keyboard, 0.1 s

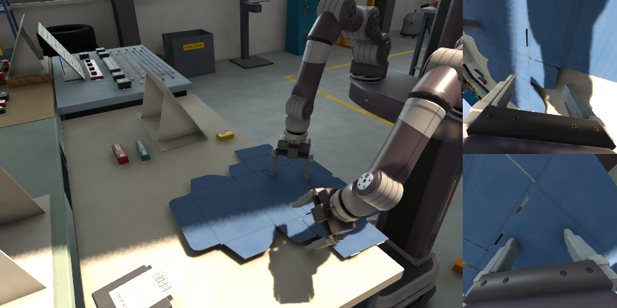R 166 588 845, -7 100 -5, 97 6 -23, 94. L 161 555 578, -47 78 41, 21 55 -81, 94. Base. Camera 1404, -2 52 86, 100 3 0

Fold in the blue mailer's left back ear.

R> r1 k1 j2
